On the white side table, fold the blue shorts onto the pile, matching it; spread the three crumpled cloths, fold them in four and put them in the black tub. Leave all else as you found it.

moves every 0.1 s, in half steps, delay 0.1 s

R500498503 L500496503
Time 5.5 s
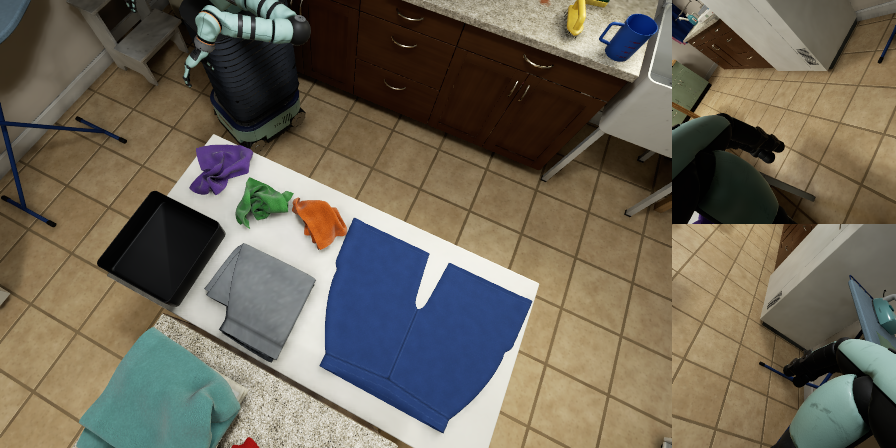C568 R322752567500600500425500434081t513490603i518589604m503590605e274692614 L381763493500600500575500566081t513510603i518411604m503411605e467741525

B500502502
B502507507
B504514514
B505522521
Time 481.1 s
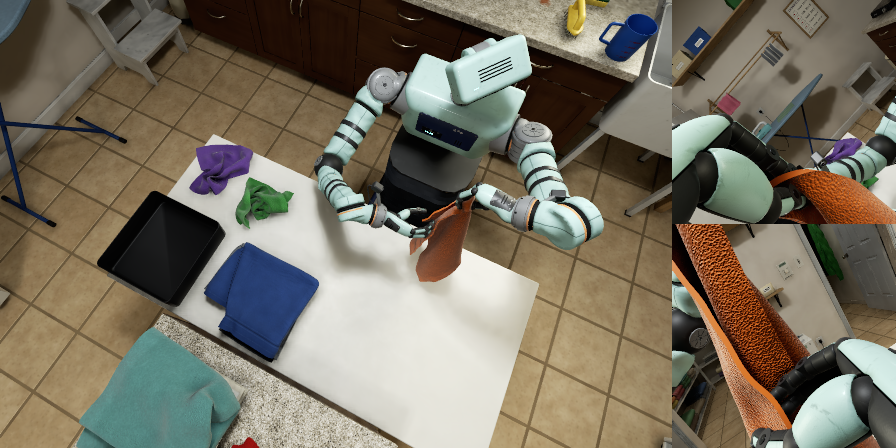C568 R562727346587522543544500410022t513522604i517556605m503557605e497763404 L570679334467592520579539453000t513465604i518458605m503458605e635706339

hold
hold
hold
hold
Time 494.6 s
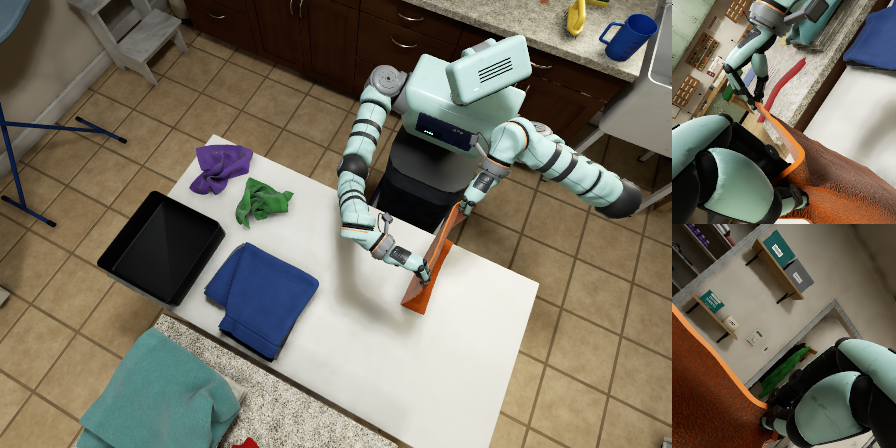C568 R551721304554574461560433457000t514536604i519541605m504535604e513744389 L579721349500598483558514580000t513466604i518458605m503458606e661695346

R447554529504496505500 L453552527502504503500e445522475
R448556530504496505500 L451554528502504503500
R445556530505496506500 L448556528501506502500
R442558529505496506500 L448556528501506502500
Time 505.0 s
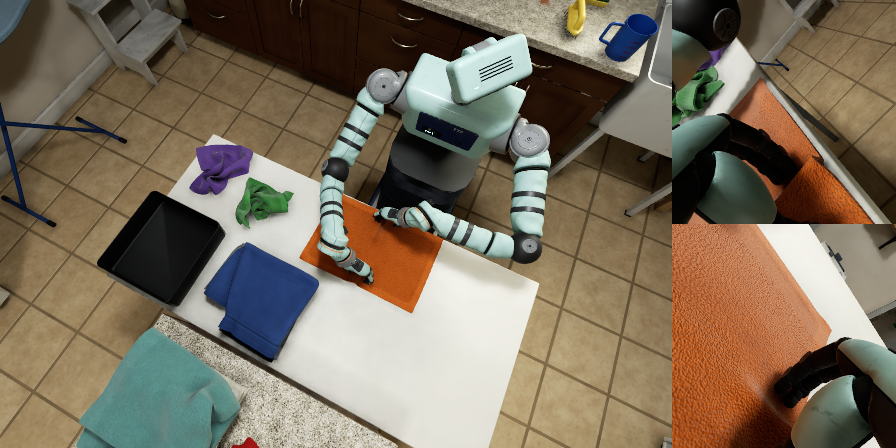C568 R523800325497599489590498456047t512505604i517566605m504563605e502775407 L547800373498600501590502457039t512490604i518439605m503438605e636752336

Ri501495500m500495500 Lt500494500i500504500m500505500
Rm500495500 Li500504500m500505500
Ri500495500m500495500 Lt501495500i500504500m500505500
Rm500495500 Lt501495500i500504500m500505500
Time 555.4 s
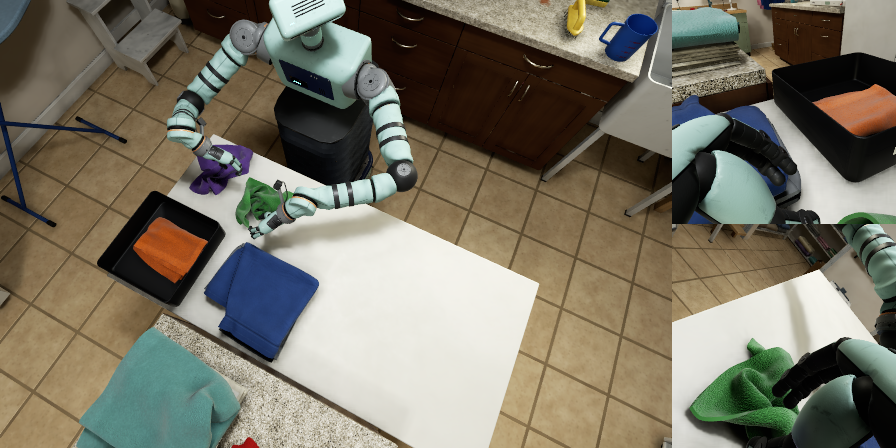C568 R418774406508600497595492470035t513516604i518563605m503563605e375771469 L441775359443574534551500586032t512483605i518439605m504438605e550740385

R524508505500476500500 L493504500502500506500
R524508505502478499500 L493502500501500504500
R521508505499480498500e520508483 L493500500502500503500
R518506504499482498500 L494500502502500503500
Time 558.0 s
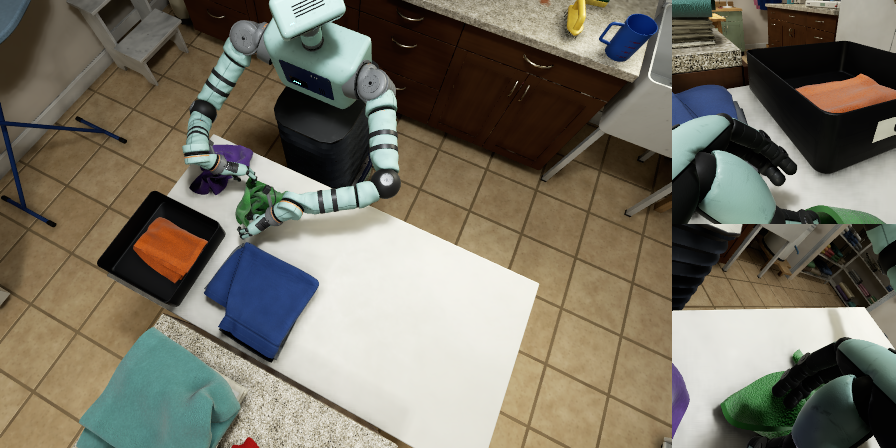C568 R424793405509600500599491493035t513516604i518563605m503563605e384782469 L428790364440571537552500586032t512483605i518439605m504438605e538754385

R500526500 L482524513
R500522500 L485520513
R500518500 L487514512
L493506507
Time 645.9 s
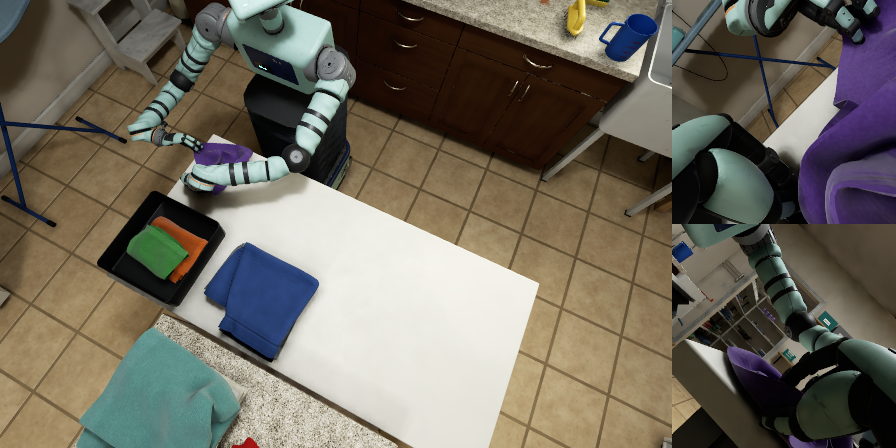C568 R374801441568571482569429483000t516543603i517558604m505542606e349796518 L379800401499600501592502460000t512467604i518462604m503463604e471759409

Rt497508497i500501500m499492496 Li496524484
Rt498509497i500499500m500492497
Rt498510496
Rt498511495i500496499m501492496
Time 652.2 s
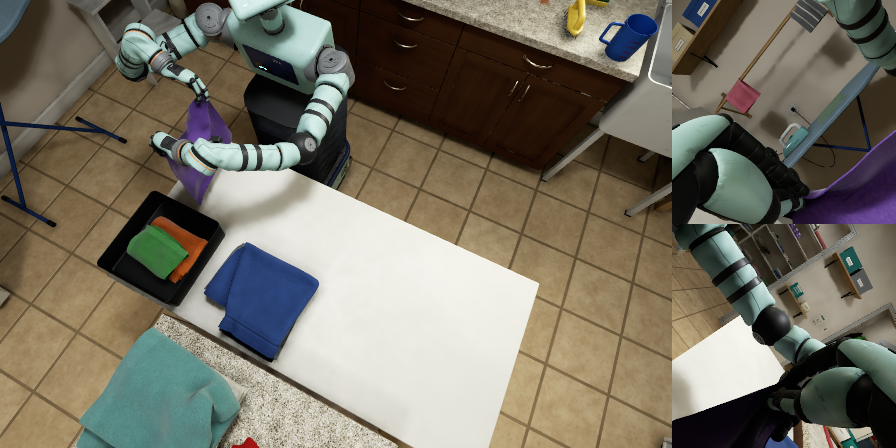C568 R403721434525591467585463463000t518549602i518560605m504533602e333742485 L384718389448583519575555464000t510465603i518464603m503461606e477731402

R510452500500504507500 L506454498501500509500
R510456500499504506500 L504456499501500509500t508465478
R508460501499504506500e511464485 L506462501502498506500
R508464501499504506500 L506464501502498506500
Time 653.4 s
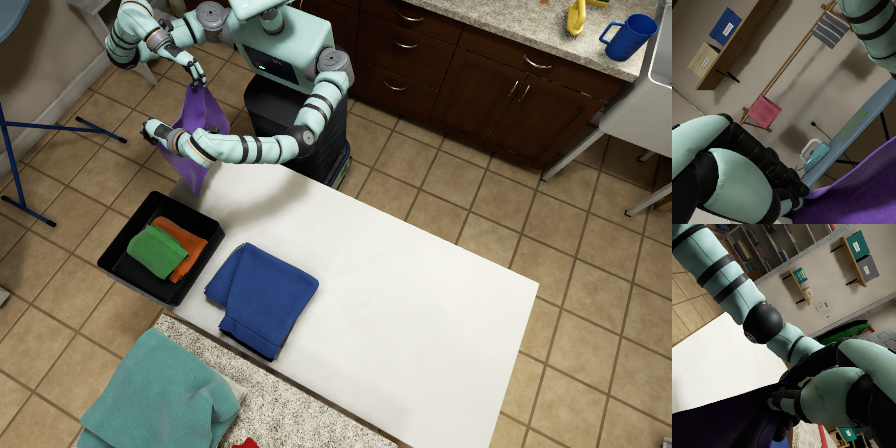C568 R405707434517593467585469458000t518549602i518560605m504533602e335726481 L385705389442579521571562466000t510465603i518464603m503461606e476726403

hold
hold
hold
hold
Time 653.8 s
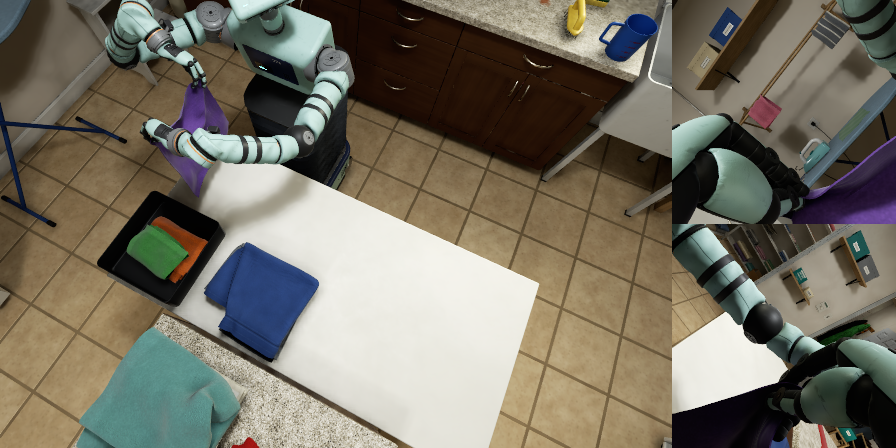C568 R405707434517593467585469458000t518549602i518560605m504533602e335726481 L385705389442579521571562466000t510465603i518464603m503461606e476726403

hold
hold
hold
hold
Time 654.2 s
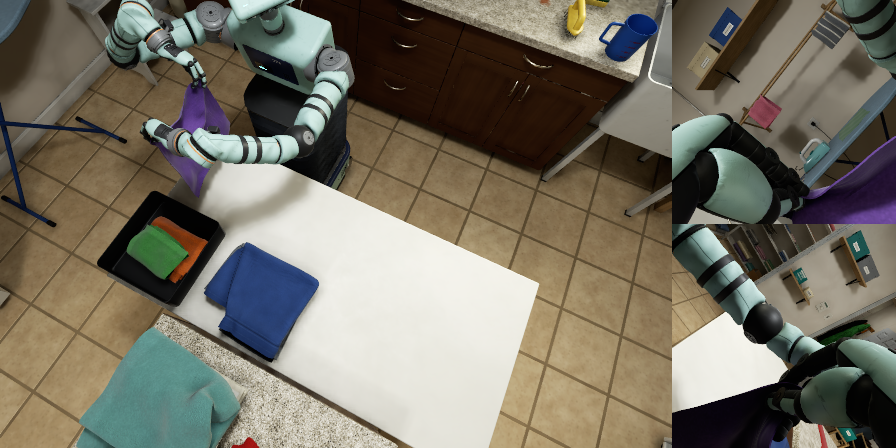C568 R405707434517593467585469458000t518549602i518560605m504533602e335726481 L385705389442579521571562466000t510465603i518464603m503461606e476726403

hold
hold
hold
R502510503501498502500 L503510500500498500500
R501524504502498503500 L503524500499498498500
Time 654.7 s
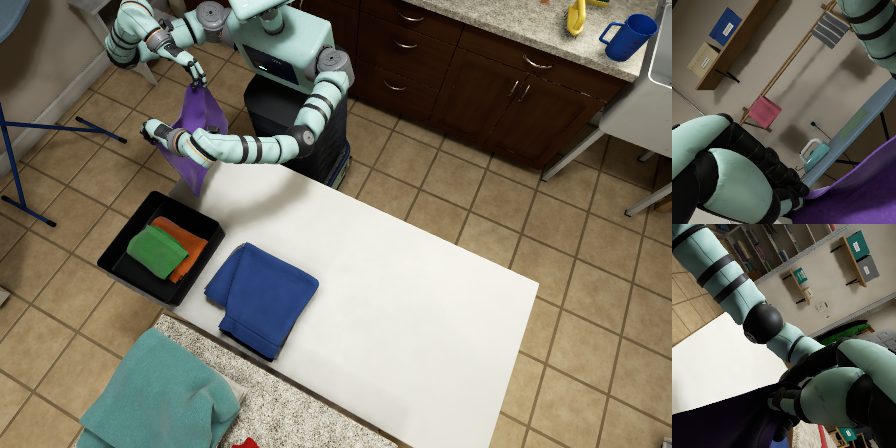C568 R405708434517593467586470459000t518549602i518560605m504533602e335727481 L385706389442579520571561466000t510465603i518464603m503461606e477726402

R500530503502498503500 L501530502498498497500
R500530503502498506500 L501532502
R501534504504498505500 L501534502499498498500
R502536503504498505500 L501536502498498497500e509518496
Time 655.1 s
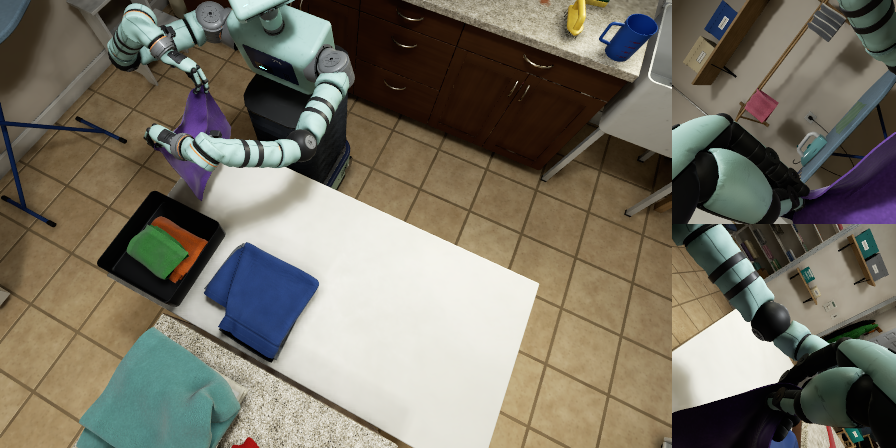C568 R405715434515594469587473459000t518549602i518560605m504533602e334731483 L385713388443580519572560466000t510465603i518464603m503461606e478732401

R502538503504498505500 L501538502498498497500
R502538503504498505500 L501538502498498497500
R502540503505498506500 L501540502498496497500
R504542502505498506500e505532496 L502542503498496497500
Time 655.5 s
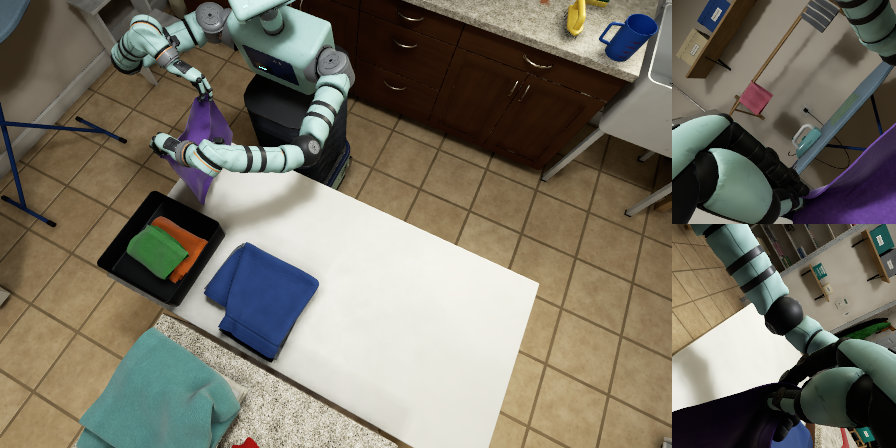C568 R405724434512595471589477460000t518549602i518560605m504533602e333736484 L385722388444582516574557466000t510465603i518464603m503461606e481737401

R509544499505496506500 L507546500496498495500
R514546495505496506500 L512546496
R520546493505498506500 L520546493499500496500
R525542490505498506500 L526542491499500496500
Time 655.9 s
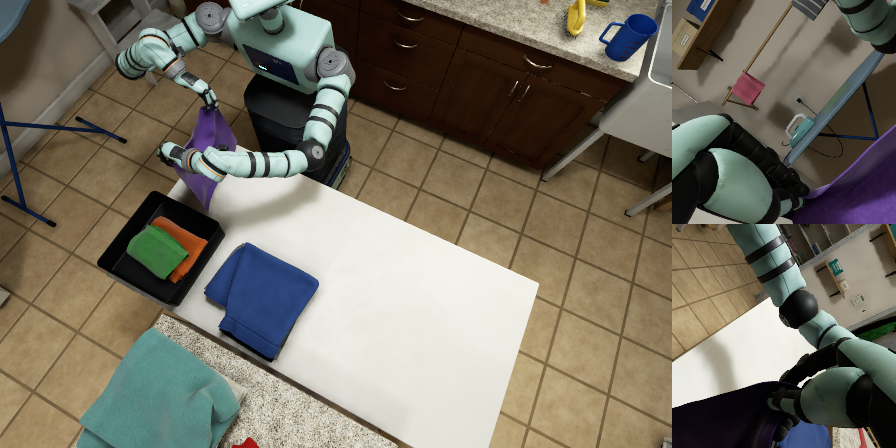C568 R406735434508597475591483461000t518549602i518560605m504533602e335742482 L386733387446583514576555466000t510465603i518464603m503461606e485743400

R532536487505498506500 L532536489499500496500
R538530485505500506500 L537530486498500497500
R546524482505500506500t497512494i499490498 L543526481498500497500
R549524479505500506500 L548524480499500496500
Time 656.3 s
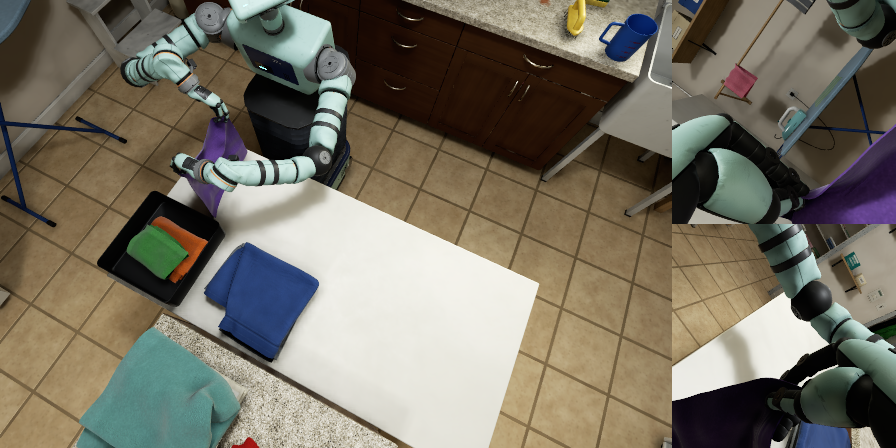C568 R413743430503598479591489461000t518549602i518560605m504533602e340743475 L393741384449585513578552466000t510465603i518464603m503461606e491748400

R549524479503500508500e540510459 L549524479499500496500
R546528479502500506500t498516491i500488497m500497498 L546526479496500495500
R545530480502500503500t498514492 L543530481
R542532482501500502500t497512493i500490497m500498499 L540534483499498496500
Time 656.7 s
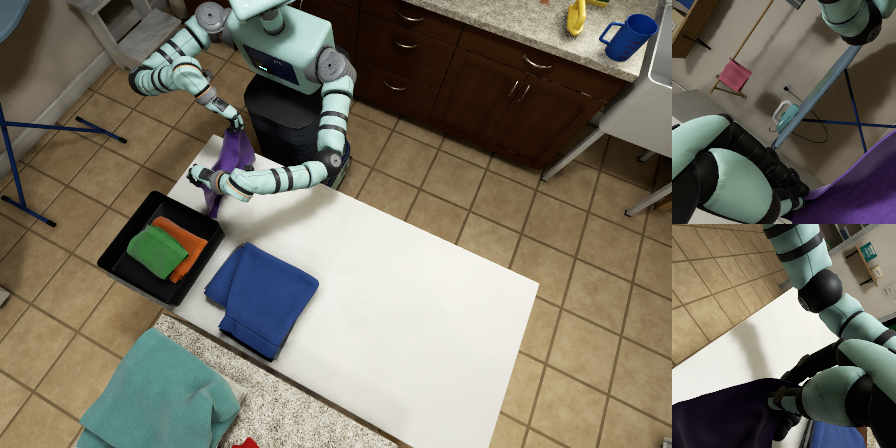C568 R424750425498598482592495461000t518550601i517560605m504532602e348745467 L404748379451587512579550465000t510464603i518464603m503461606e499751400

R540536483501502502500t498515491i500487497m500498499 L538534485499498496500
R540536483501502502500t499518489i500485496m500497499 L540536483498500497500
R540536483502500503500t499521487i500482495m500496498 L540538483496500495500
R538538485t500523483i499480493m501495496 L538538485
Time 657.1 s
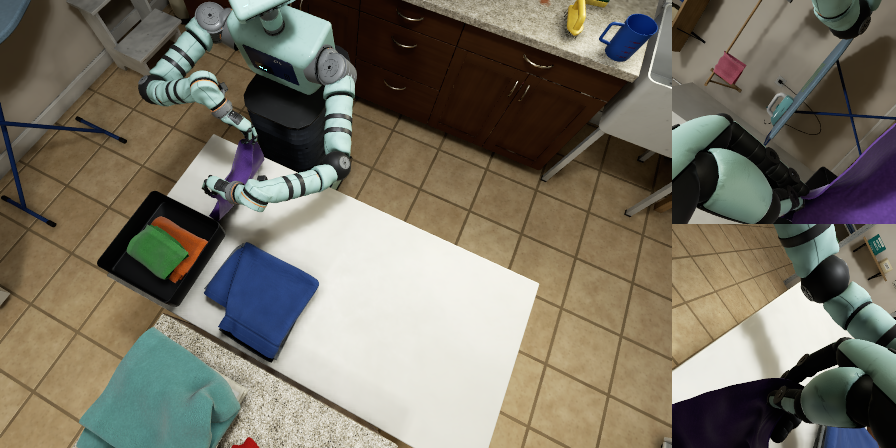C568 R433758421497599484592497460000t518551600i518561605m504531602e356749463 L412757375453588511581547465000t510464603i518464603m503461606e505756401

R538538485500502503500t501525480i499477492m501494495 L538538485499498496500
R538538485500502503500m501495496e539530486 L537538486499498496500
R537536486501500502500t501524481e541530488 L537536486498498497500
R537536486501500502500m500498499 L537536483498500497500
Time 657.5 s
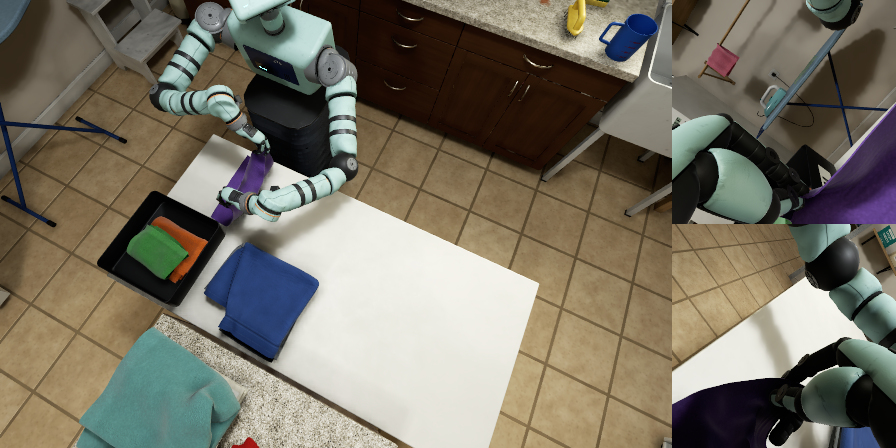C568 R442768416494599486592500460000t518553600i517561605m505528599e364754460 L422767370456589509582545465000t510464603i518464603m503461606e511759402

R537536486501502502500t501524482 L535536484499500496500
R537536486 L535534487499498496500
R535532487500502500500 L535532487498498497500
R535532487501502502500 L534532485498500497500
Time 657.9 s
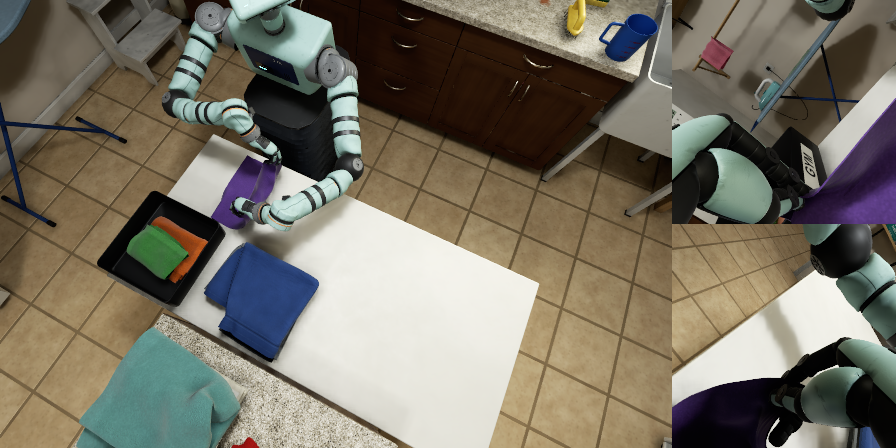C568 R450777412493599487591502459000t518553600i517561605m505528599e372758458 L430775366458590508584543466000t510464603i518464603m503461606e515762404

R532532487 L532532487498500497500
R531532488 L532532487
R531530488498502501500 L531530488498498497500
R531528488 L529530489
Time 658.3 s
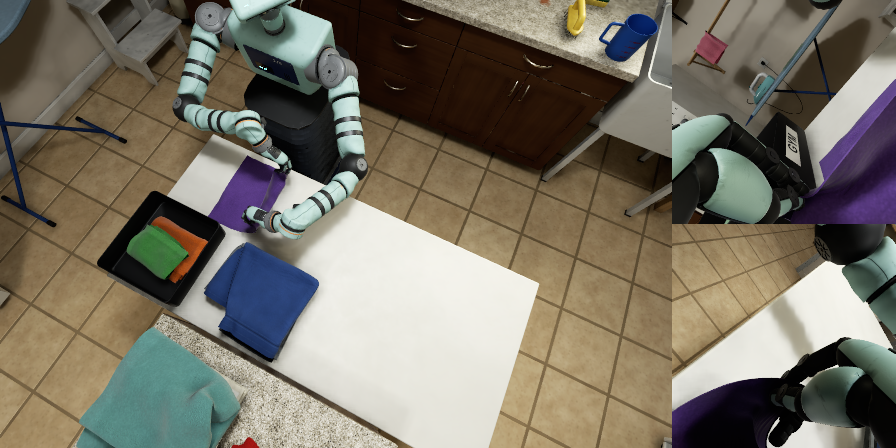C568 R458785409491599488591503458000t518553600i517561605m505528599e379762456 L438783362459591507584541465000t510464603i518464603m503461606e518764405

R529528489501500502500 L529526489
R527528490 L527526490499500496500
R525526490500502500500t500522484i500479493m500499499 L526526491
R525524490500502500500t501523483i500478493 L525524490499498498500
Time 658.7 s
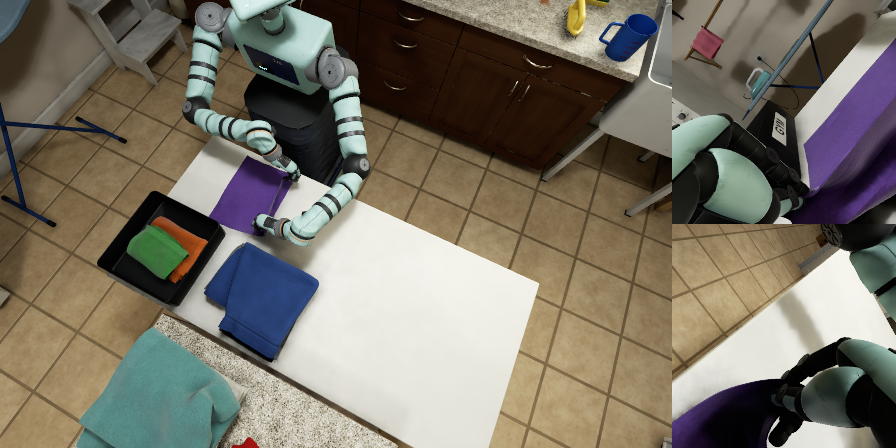C568 R463791406490599489591504458000t518553600i517561605m505528599e386764456 L443789360461592507585539465000t510464603i518464603m503461606e519766406

R523522491t499517488i500482495m500501500 L523522491499498498500
R523520494t498510494i499488497m500503502 L521520492
R520518493501502502500t497506497i499491498m500504503 L520518493498500497500
R518516494e517488493 L516516495
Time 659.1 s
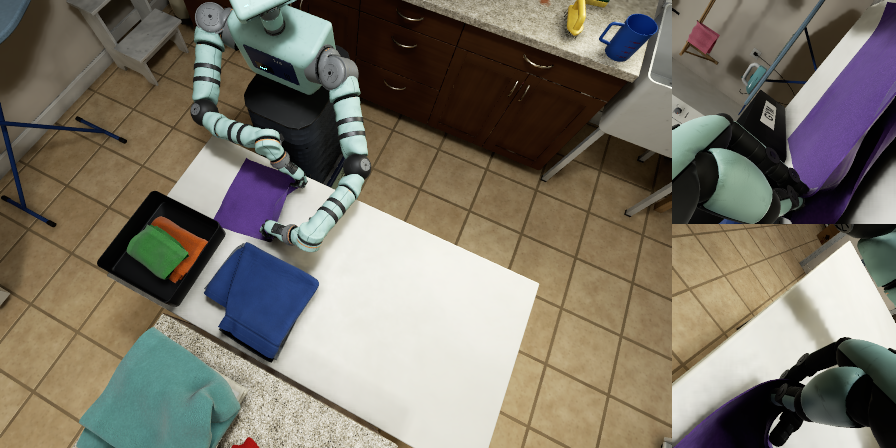C568 R469797403489599490590506457000t518553600i517561605m504530601e392765456 L449795357462592506586538465000t510464603i518464603m503461606e520767407

R510508497e505486494 L510508497
L503500500
hold
hold
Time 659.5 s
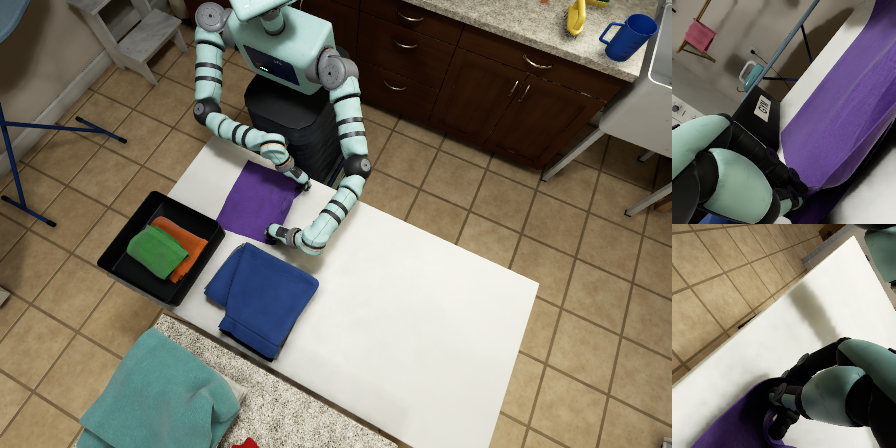C568 R470798403489599490590506456000t520553600i518561605m505533603e393763455 L450797356462592506586537465000t510464603i518464603m503461606e520767407

hold
hold
R495496504 L498496504
L496496505
hold
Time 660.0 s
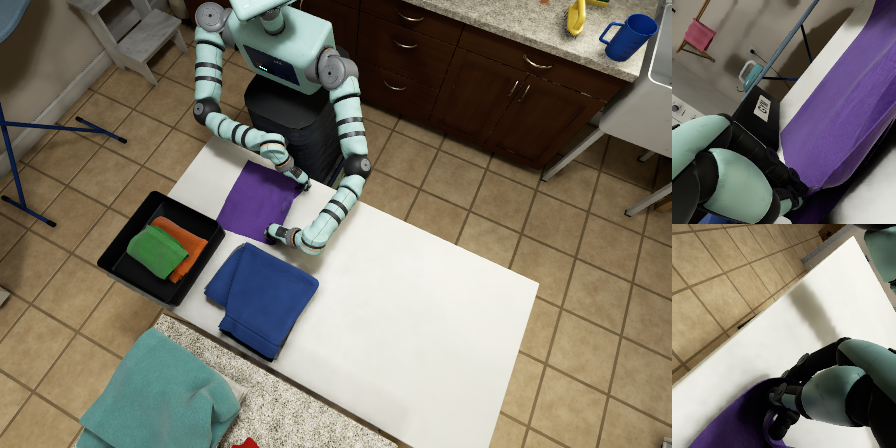C568 R470798403489599490590506456000t520553600i518561605m505533603e392763455 L450797356462592506586537465000t510464603i518464603m503461606e520767407

hold
hold
hold
R491488509499500498500 L494486505499498498500
R484480512498498497500 L487476509498498497500
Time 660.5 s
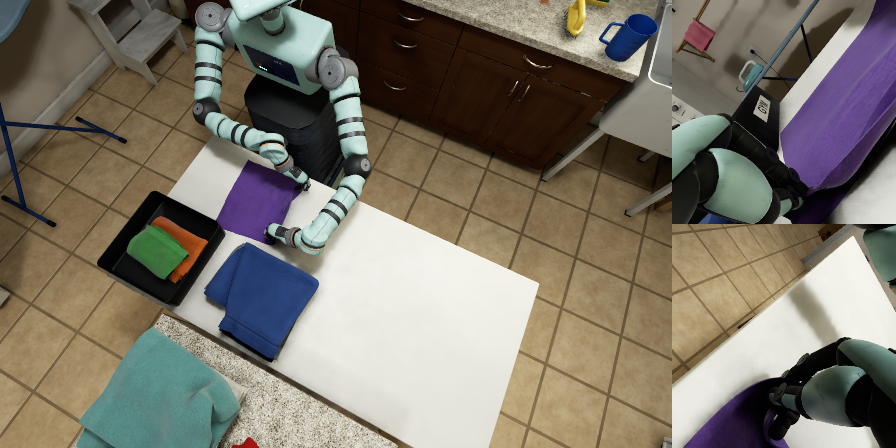C568 R469798403490599490590505456000t520553600i518561605m505533603e391763455 L450796357463593506586537465000t510464603i518463603m503461606e520767407

R478476514498498497500 L485472513498498494500
R476476515498498497500 L484470512497498492500e500480493
R476474515496498495500 L482468513497500492500
R475472516498498494500 L481466514497500492500
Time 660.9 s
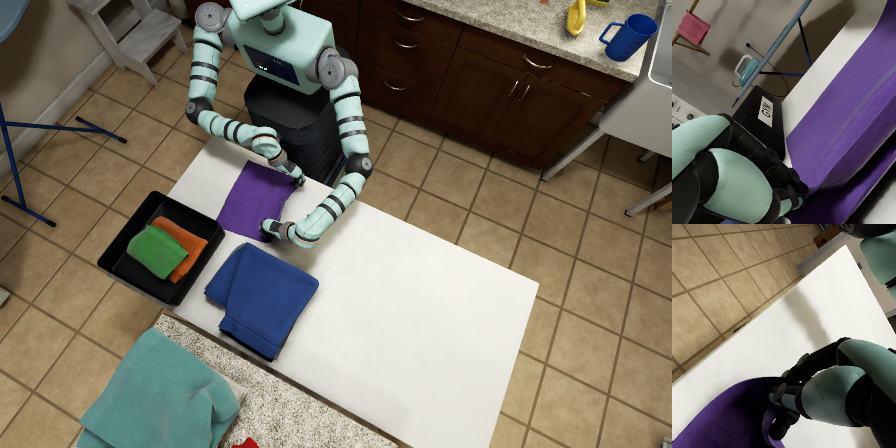C568 R465793406493599487591501458000t520553600i518561605m505533603e385763456 L446790359467594504588532465000t510464603i518463603m503461606e521764406

R470472517499498496500 L478466514497498492500
R468470518498498494500 L473464514497498492500
R467468519498496494500 L472460516496498491500
R465468520498496494500 L470460517496500491500
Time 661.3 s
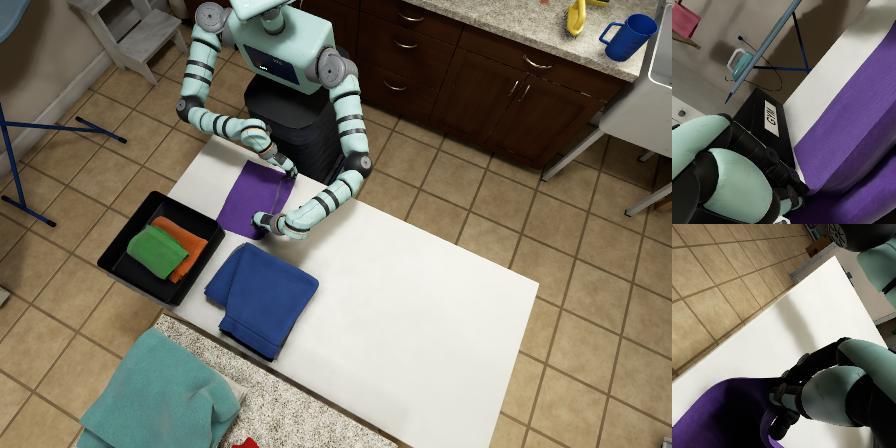C568 R458787409498599486591497460000t520553600i518561605m505533603e376763458 L441783361473596501590525466000t510464603i518463603m503461606e519760404

R464466521496498495500t496510494i499488497m500497498 L468460518495500489500
R462464523498498494500t496508495i499489497m500498498 L466460517495500489500
R462466523497496492500 L463468517495500489500
R462474523497496492500t497507496i500490498m500501500 L460478517496500488500m502515490
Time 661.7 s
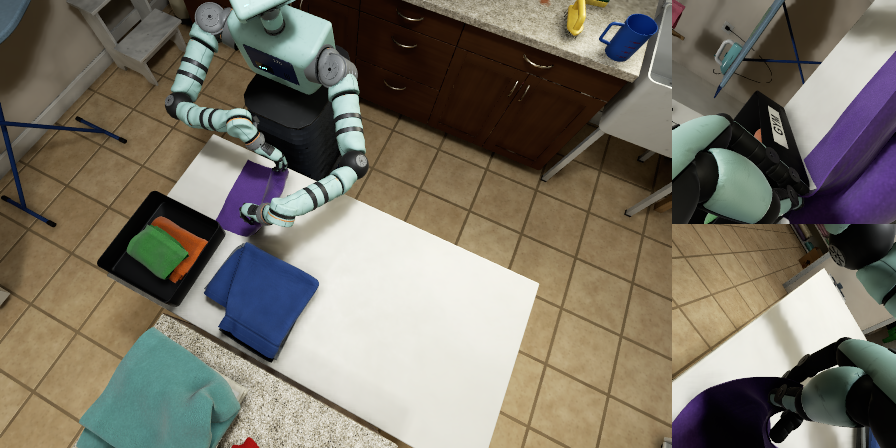C568 R450780413503599483592491462000t518552600i517561605m504532601e367762461 L434776364481598498592516465000t510464603i518463603m503461606e515754402

R459484522497498492500i501491498m500501501 L457488519495498486500
R455494523499498491500 L454496521494498485500
R454498521497496490500m500499500 L452500520494498485500
R452504520496496491500e463534544 L454502518494498485500
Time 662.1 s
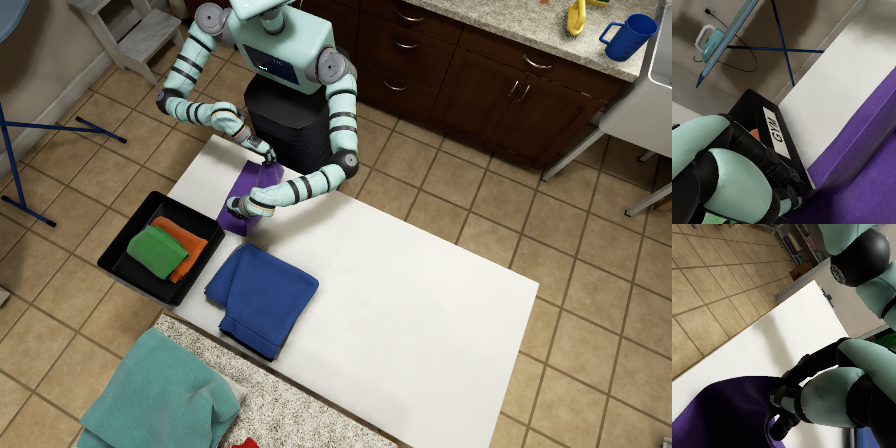C568 R439778418511597481592483465000t519552600i517561605m504533603e357765468 L423776368494600493594503466000t510464603i518463604m503460606e506750400

R454508518497498490500t496507496 L458510518494498485500
R458512518497498490500 L463516517492500486500
R465520516499498491500 L466522515493500487500
R468528513499498491500 L471528514495500486500
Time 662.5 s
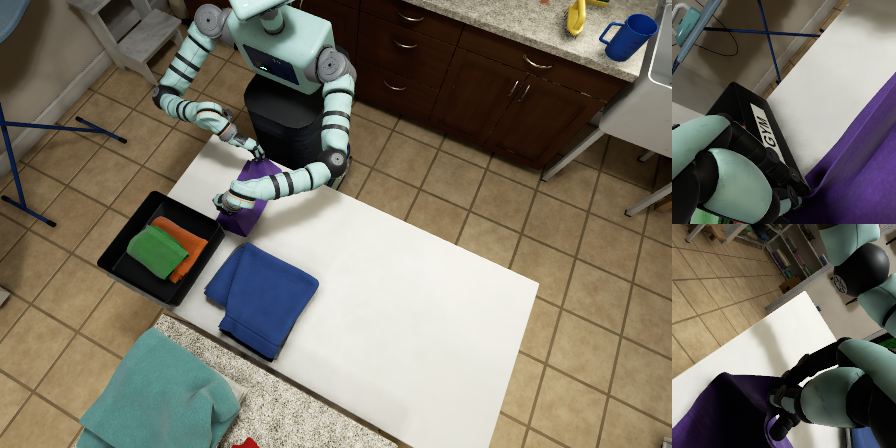C568 R431782421519596479591475466000t519552600i517561605m504533603e350772478 L415781371505599489594492466000t510464603i518463604m503460606e498749399

R472530513499498491500 L475528513496500488500
R474528512499498491500 L477526512496500491500
R478526511500498493500 L478524511496500491500
R480524510500500493500 L481524508497498490500
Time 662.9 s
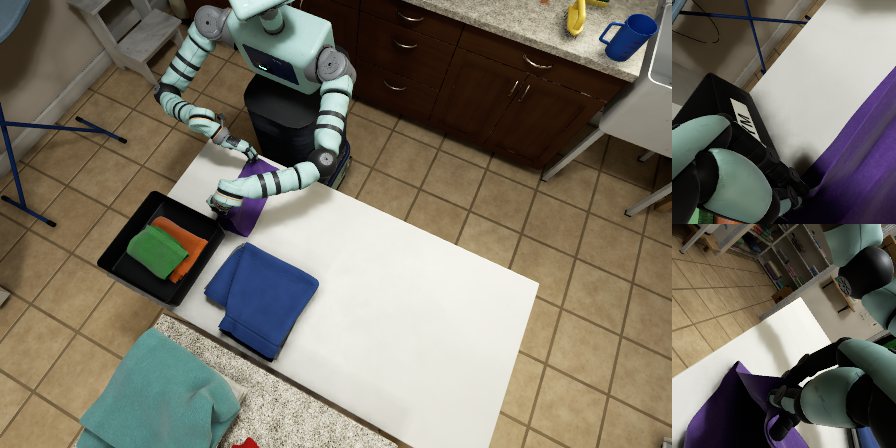C568 R426788423524595479590470468000t519552600i518561605m504533603e347779487 L411786372512598487593484466000t510464603i518463604m503460606e491750400

R483522507500500493500 L484520509499500491500
R487520507501500494500 L489518508498500494500
R494512505
L500500503
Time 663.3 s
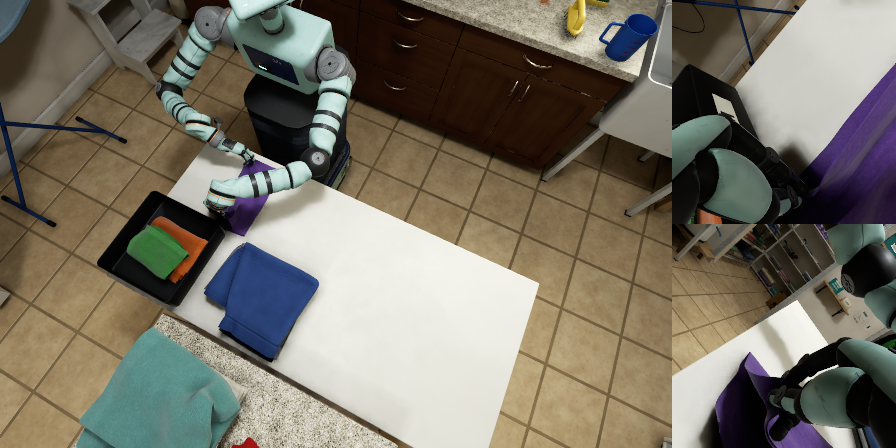C568 R423793424528594479588466468000t519552600i518561605m504533603e347782492 L408790374517598486592480467000t510464603i518463604m503460606e487751401

hold
hold
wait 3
R503496500 L504498502
hold
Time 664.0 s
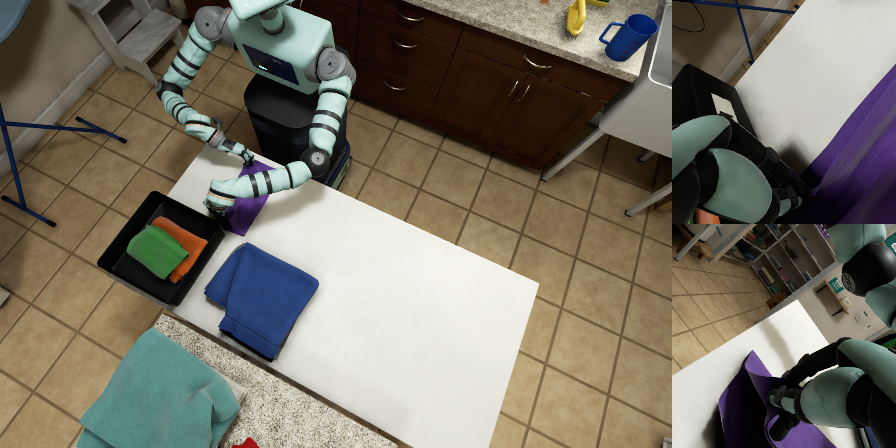C568 R423793424528594479588466468000t519552600i518561605m504533603e347782492 L408791374517598486592480467000t510464603i518463604m503460606e487751401

hold
L501496502
hold
R500500503 L500500503499500498500
R500504503 L498504504
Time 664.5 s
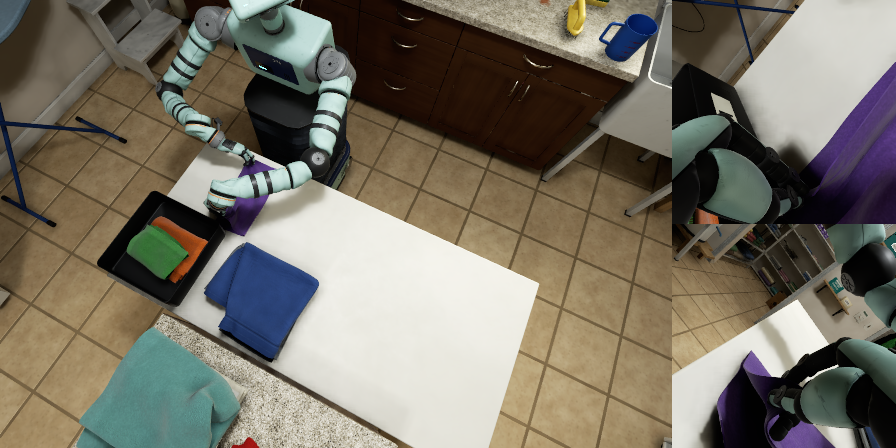C568 R423793424528594479588466468000t519552600i518561605m504533603e347782492 L408791374517598486592479467000t510464603i518463604m503460606e486751401

R500508503502498499500 L495510504500500497500
R501512504503498500500 L494514505
R498514504 L492514506498500497500
R498512504503500500500 L492516506
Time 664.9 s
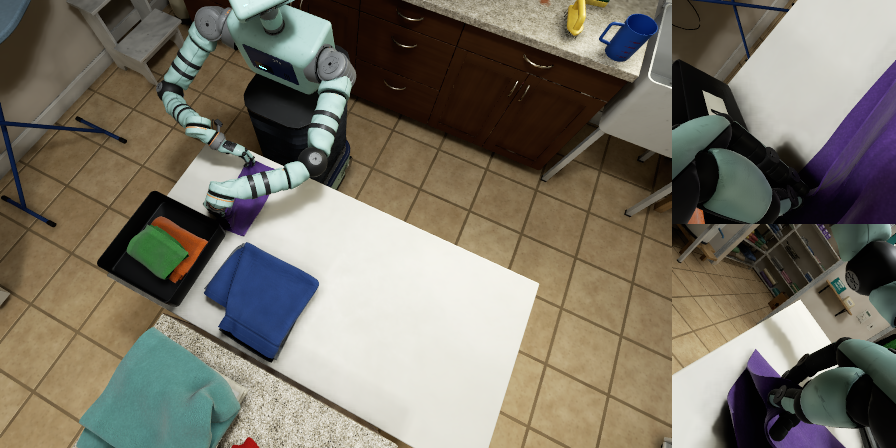C568 R423796424528594480589467468000t519552600i518561605m504533603e347783493 L407794374519597486592478467000t510463603i518463604m503460606e484752402

R499512506 L493514507498500497500
R498510504503498500500 L495512506
R500506503 L495506504
hold
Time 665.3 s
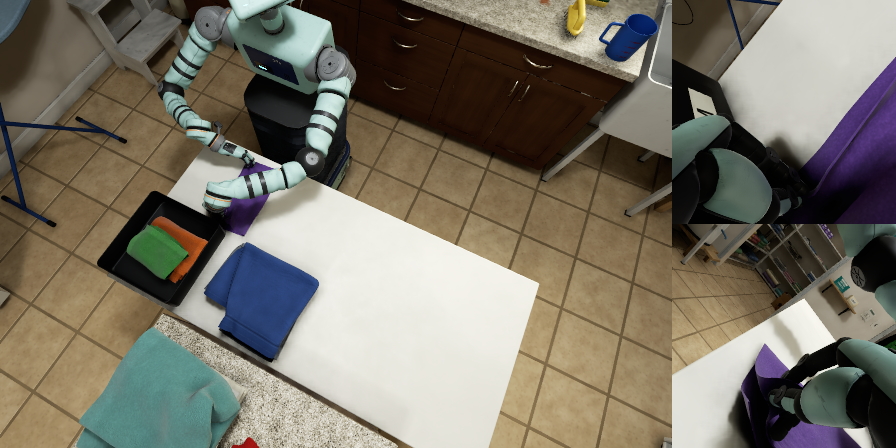C568 R422799424528594482589467468000t519552600i518561605m504533603e347784494 L405798375520597485591476467000t510464603i518463604m503460606e482753403

hold
hold
R500496503501500502500t496503498i500492498m500502500 L500496503501500502500t507470482i497519488m502512491
R498496504502500503500t495488504i500496500m499513503 L500498503t505488494i499501499m500498497
R498496504504500505500t495473504i500501500m499525503 L498498504501500504500t503512501i501483502m500482499
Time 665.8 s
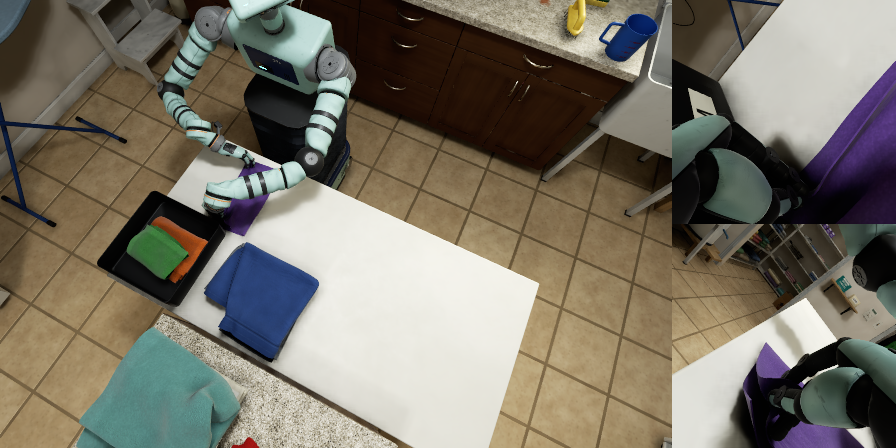C568 R422799425527595483589469468000t518551600i518561605m504534602e347783493 L405798375519597486591477467000t510463603i518462604m503459606e482753403

R498496504504500505500t494465504i500503501m499529504e500498493 L496496505501500504500t503522502i501477502m500479500
R496496505502500506500t496467501m500523500 L496496505501500504500t504525502i500477501m501483499
R496496505503500508500t498479500m500513500 L496498505502500506500t502518501i499482500m501488500
R495494504505500506500t499492500i500501500m500504500 L496496505502500506500t500506500i499492500m501495500
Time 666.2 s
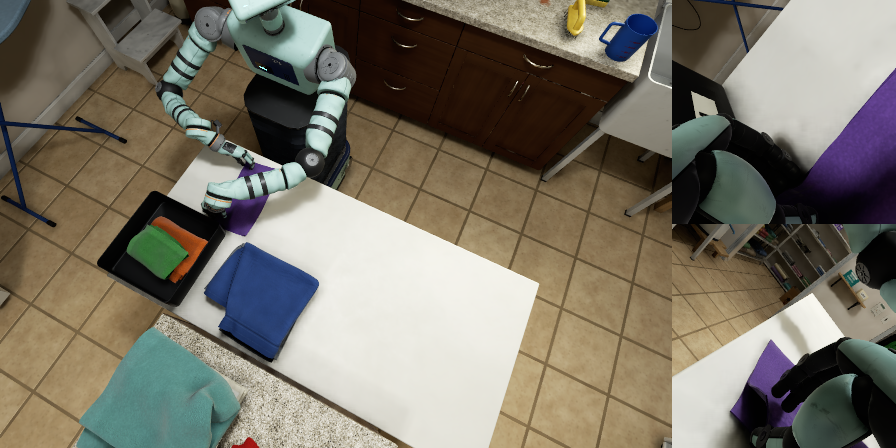C568 R421799425523596486591474467035t513516604i518563606m503563605e346782492 L403798376516598487592481467034t513485605i518439605m503439605e483755403

R496496505505500506500t500499500 L496498505501500504500i500498500
R496496505505500506500m500499500 L496498505501500504500
R498496504504498505500 L496498505502500506500t500499500
R498496504504498505500 Lt500499500
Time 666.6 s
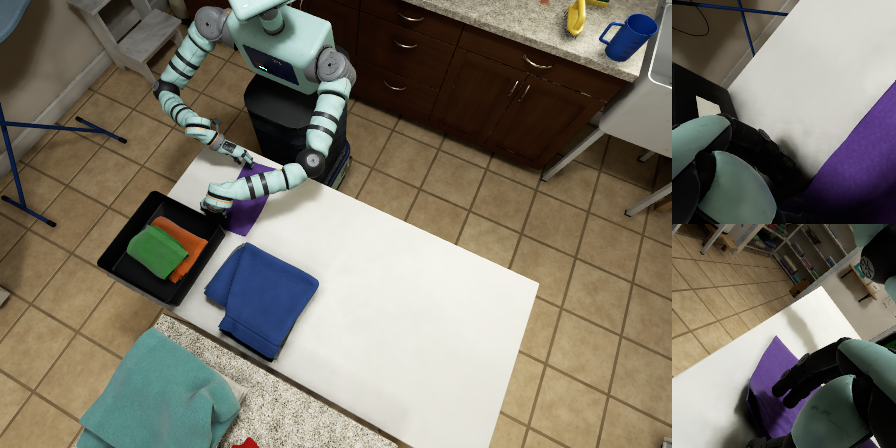C568 R420798426519598489592479467036t513515604i518564606m503564605e345779490 L402798376512599488593485466037t513486605i518436606m504436606e483756403

R498496504 L499496506502500503500
R500496503501500502500
hold
hold
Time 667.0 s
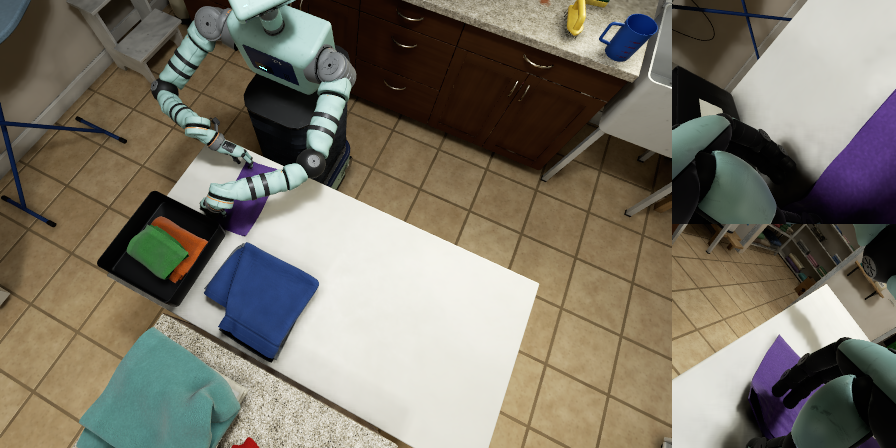C568 R419798426517598490592481467036t513515604i518564606m503564605e345778490 L402798377511599489593486466036t513485605i518436606m504436606e483756403

R492476506501508502500t500497500i500503500m500503500 L505478506502494503500t500502500i500498500m500498500
R481454508503516500500t500492500i500508500m500508500 L508456511503488508500t500508500i500492500m500492500
R477446509504520499500t500491500i500509500m500509500 L511446515504486509500t500509500i500491500m500491500
R479450508504524499500m500506500 L510446517507484510500
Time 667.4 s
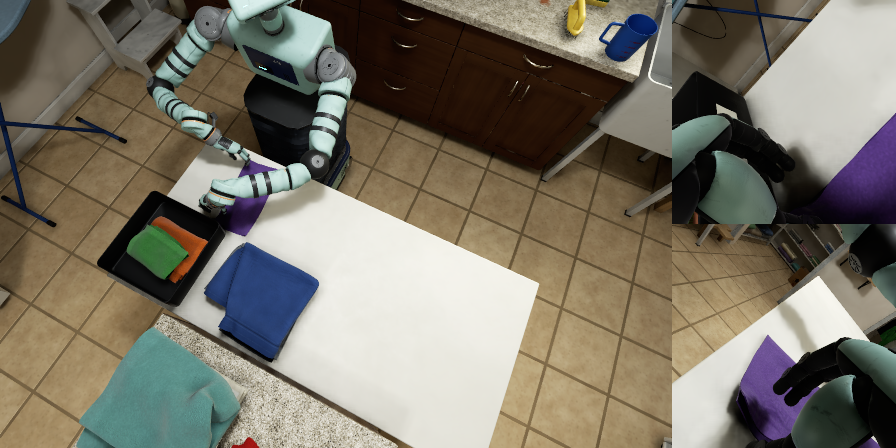C568 R416791427516598491589482457048t513509604i518570606m503570605e340773490 L403791378507599492596491473047t513490605i518431606m504430606e488755402

R480466507503526500500t500497500 L511460519507480510500
R481482504502526499500 L512476521504478509500
R481490501502528499500 L514488522503476508500
R482492498502530499500e495504514 L514492522503474508500
